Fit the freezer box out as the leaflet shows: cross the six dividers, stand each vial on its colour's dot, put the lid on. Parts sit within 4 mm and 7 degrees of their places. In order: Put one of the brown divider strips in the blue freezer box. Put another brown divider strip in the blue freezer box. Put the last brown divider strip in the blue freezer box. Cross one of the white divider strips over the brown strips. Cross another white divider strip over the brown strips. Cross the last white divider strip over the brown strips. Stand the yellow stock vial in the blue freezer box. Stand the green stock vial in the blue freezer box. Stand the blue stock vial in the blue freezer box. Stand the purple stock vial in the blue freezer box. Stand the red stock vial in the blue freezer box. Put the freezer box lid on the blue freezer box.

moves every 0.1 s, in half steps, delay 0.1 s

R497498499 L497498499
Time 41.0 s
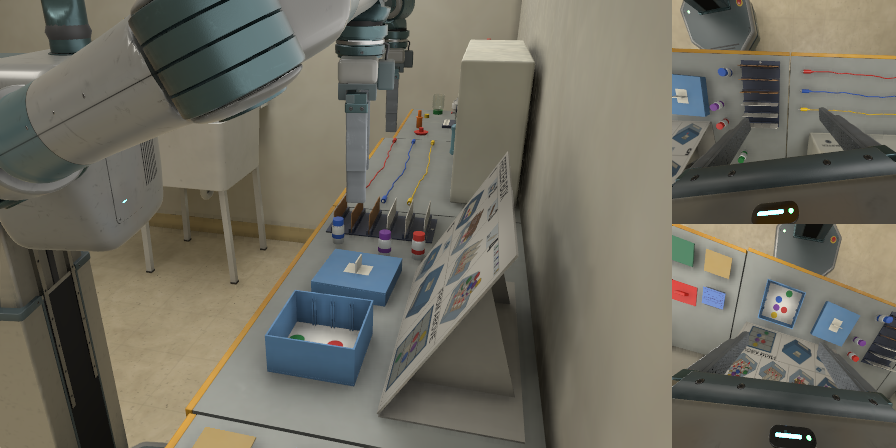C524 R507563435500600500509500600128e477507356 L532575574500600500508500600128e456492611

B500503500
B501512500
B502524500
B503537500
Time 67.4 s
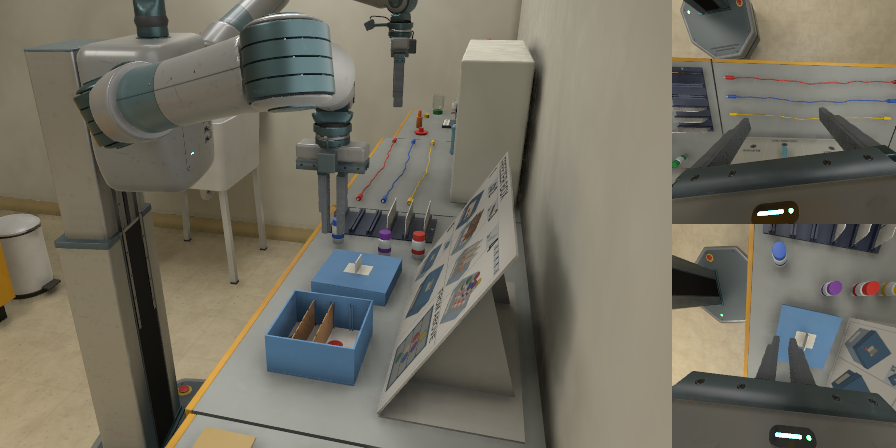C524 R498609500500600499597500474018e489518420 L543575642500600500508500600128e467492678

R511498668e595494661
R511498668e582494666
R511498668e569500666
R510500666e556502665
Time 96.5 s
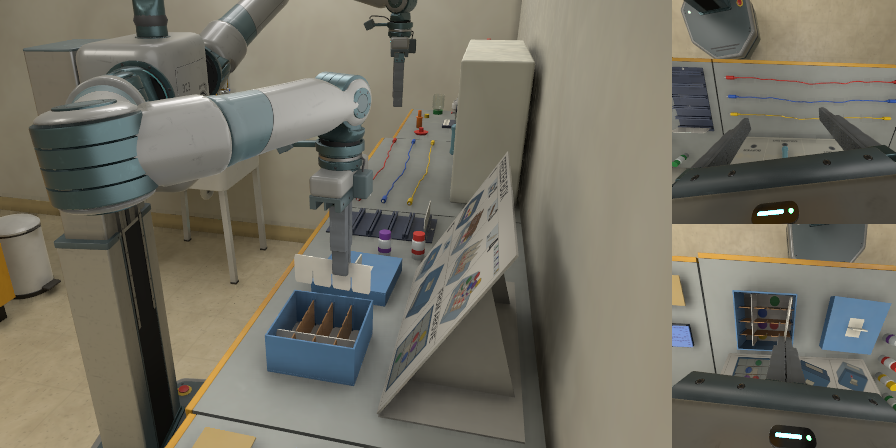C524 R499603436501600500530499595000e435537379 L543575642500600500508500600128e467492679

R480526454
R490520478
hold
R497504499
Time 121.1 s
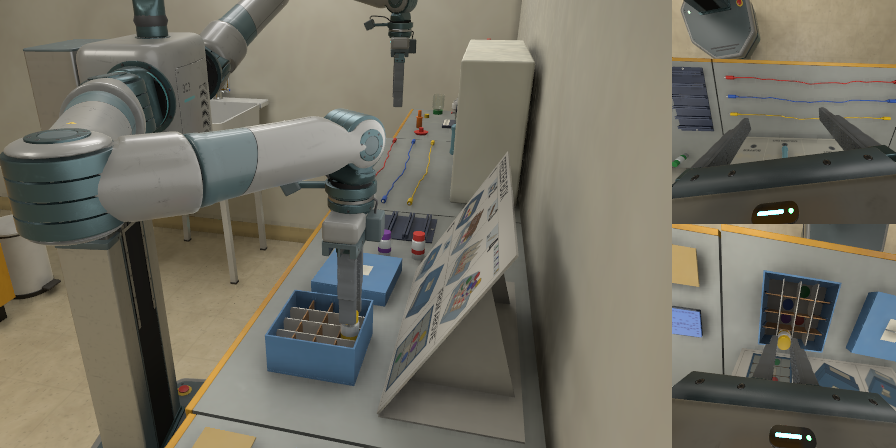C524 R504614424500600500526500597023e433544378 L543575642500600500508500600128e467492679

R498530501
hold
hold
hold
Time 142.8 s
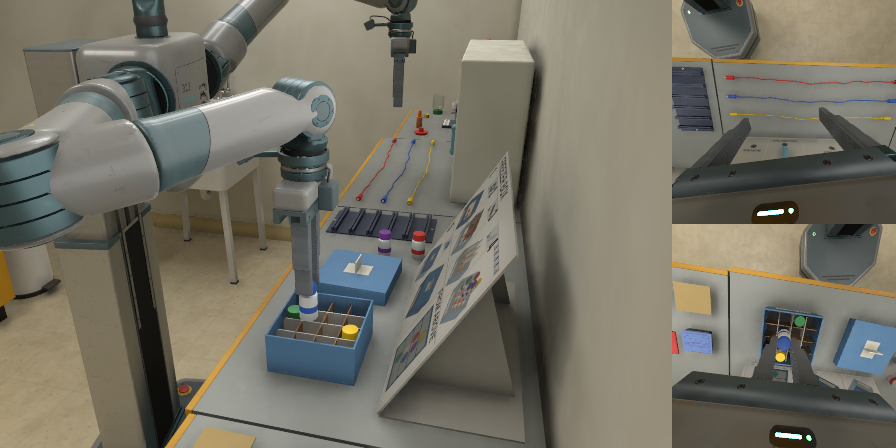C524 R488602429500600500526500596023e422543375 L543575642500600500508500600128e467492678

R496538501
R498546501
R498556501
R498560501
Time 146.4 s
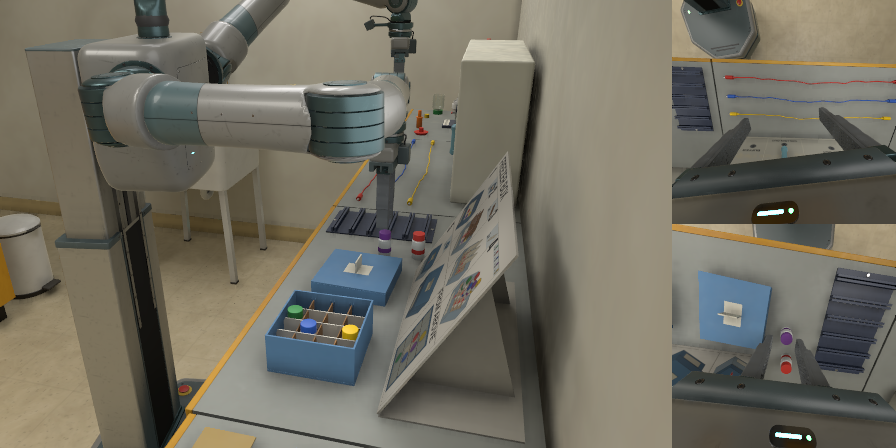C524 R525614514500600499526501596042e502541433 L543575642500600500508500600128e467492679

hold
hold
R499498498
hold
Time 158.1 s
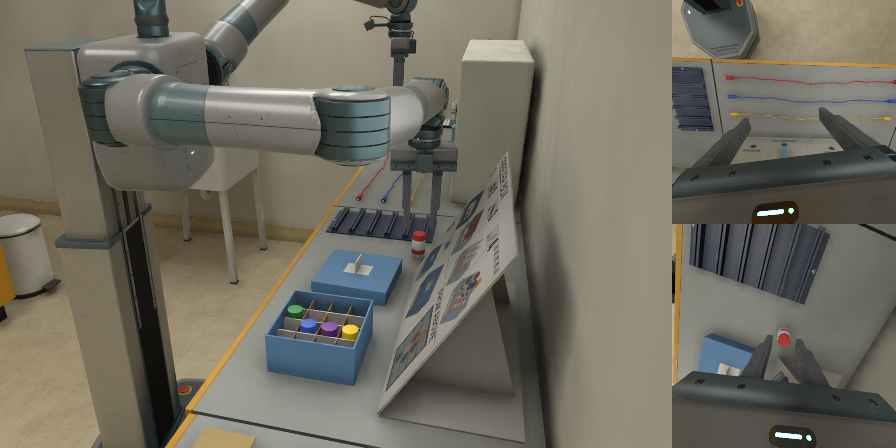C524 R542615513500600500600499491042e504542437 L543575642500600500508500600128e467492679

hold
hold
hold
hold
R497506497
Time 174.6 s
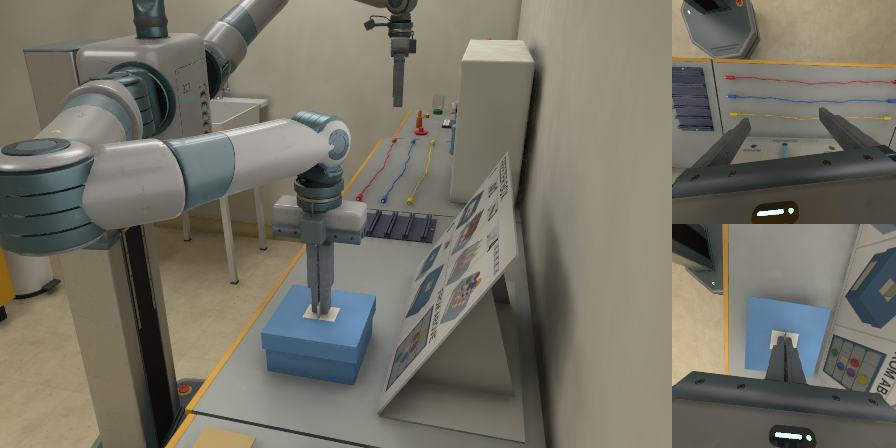C524 R493614431500600500597500474002e428545376 L543575642500600500508500600128e467492678

hold
R498502501500500500500
R498502501500500500500
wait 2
R498502501500500500522
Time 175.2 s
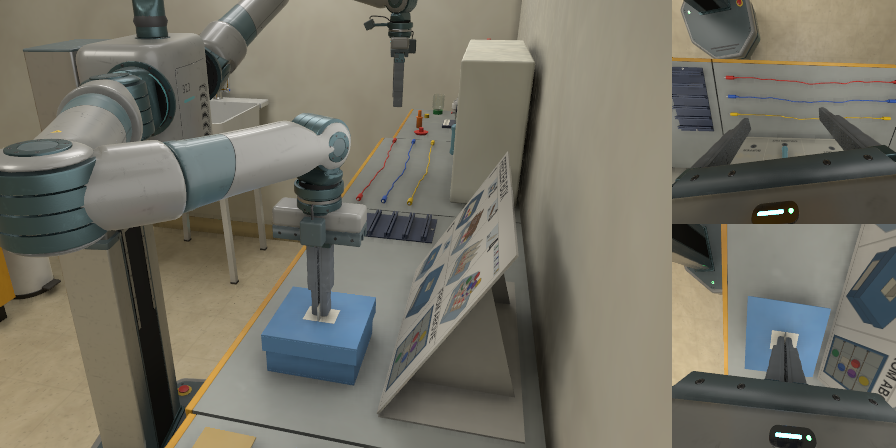C524 R493614431500600500597500474002e428545376 L543575642500600500508500600128e467492678

hold
hold
hold
R498494501
R498484501
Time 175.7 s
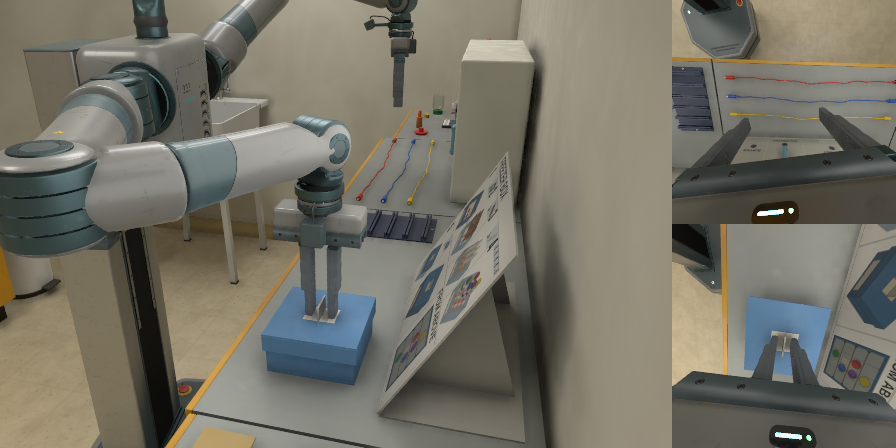C524 R493615431500600500597500474024e428545376 L543575642500600500508500600128e467492678

R498468501
R498440501
R498414501
R498392501
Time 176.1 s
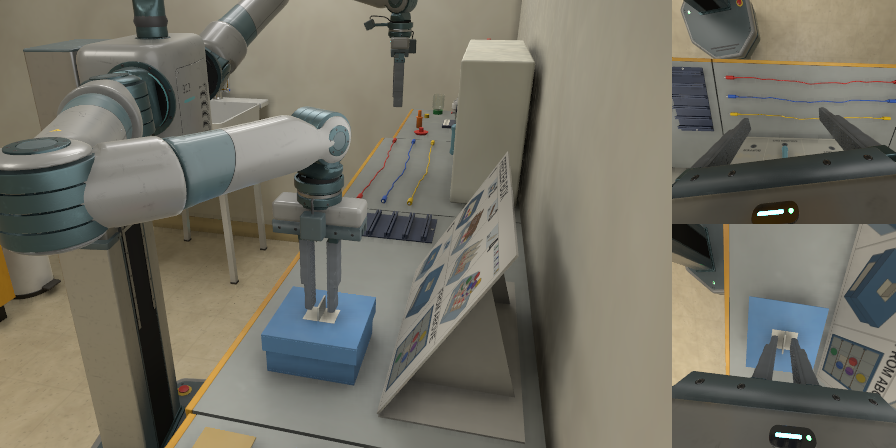C524 R493609431500600500597500474024e428543376 L543575642500600500508500600128e467492678

R498384501
R496398501
R496418501
R496446501
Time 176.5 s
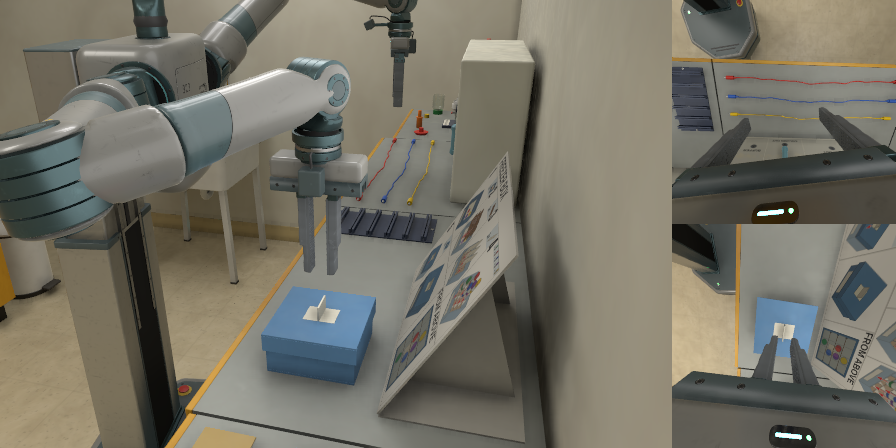C524 R493592432500600500597500474024e429539377 L543575642500600500508500600128e467492678

R498468501
R498484501
hold
hold
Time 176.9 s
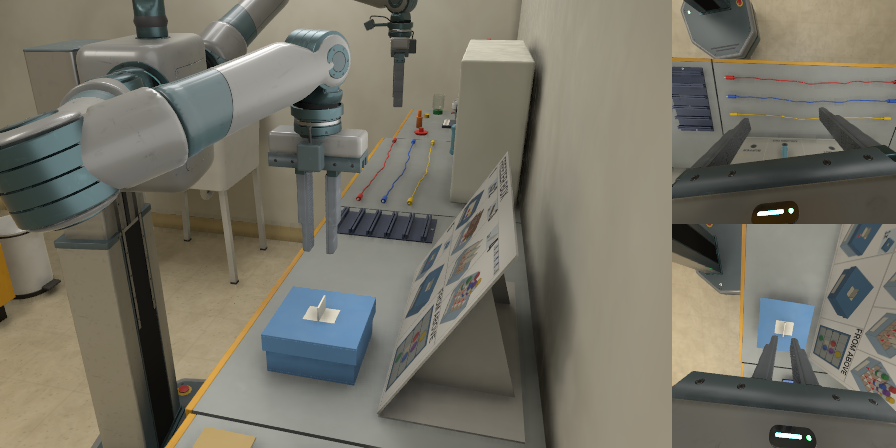C524 R493587432500600500597500474024e430538377 L543575642500600500508500600128e467492678

hold
hold
hold
hold
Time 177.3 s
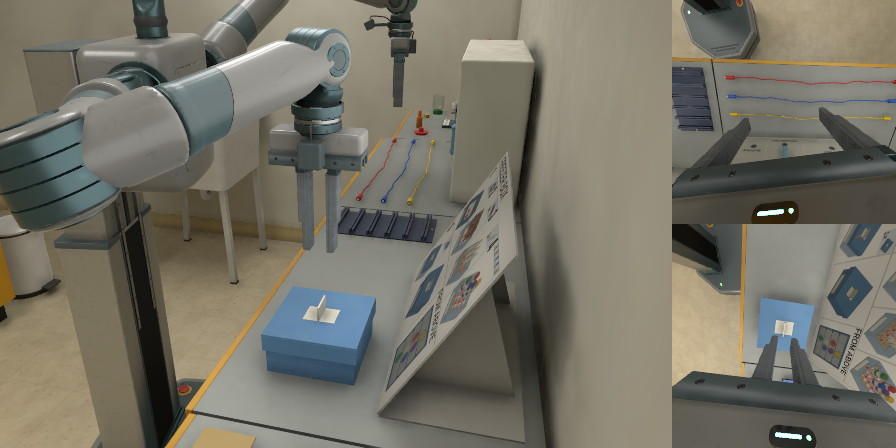C524 R493587432500600500597500474024e430538377 L543575642500600500508500600128e467492678

hold
hold
hold
hold
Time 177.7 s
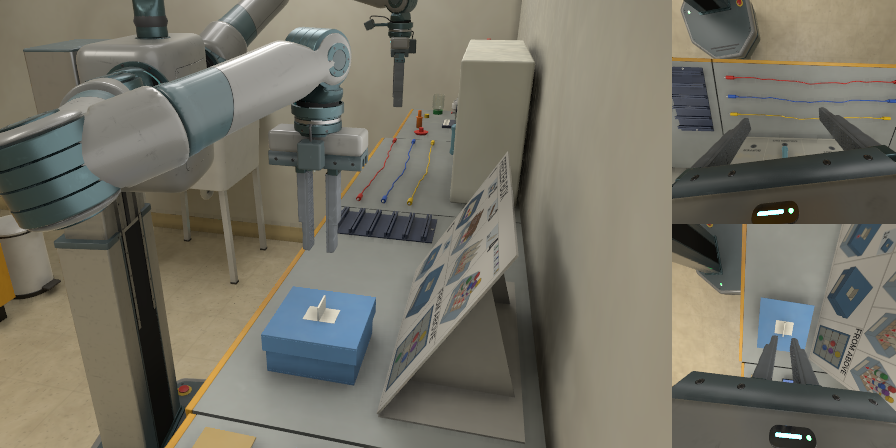C524 R493587432500600500597500474024e430538377 L543575642500600500508500600128e467492678

done
